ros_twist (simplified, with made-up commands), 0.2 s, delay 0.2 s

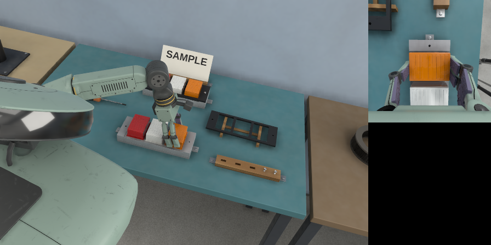R 672 -52 55, 7 -31 -95, -98 -20 -1, 79. Base. Camera -64 -344 894, 67 25 -70, 43 -90 10

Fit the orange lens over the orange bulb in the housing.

twist: {linear: {x: 0.000, y: 0.000, z: 0.000}, angular: {x: 0.00, y: 0.00, z: 0.00}}
gripper: {position: 0.075}
cmd_vel: {linear: {x: 0.000, y: 0.000}, angular: {z: 0.00}}
